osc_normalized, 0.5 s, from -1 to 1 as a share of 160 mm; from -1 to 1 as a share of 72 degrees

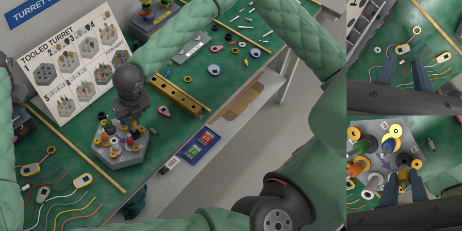R 593 238 132, -1 0 -100, -23 -97 0, 20. L 784 513 232, 0 0 -100, -82 -57 0, 29. Base. Camera -22 643 1198, 42 -40 -82, -67 -74 2

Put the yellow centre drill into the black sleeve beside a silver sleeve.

[0.012, 0.001, -0.108, 0.000, -0.009, 0.000, 1.00, 0.002, 0.001, -0.002, 0.000, 0.000, 0.000, 0.47, 0.000, 0.000, 0.000]
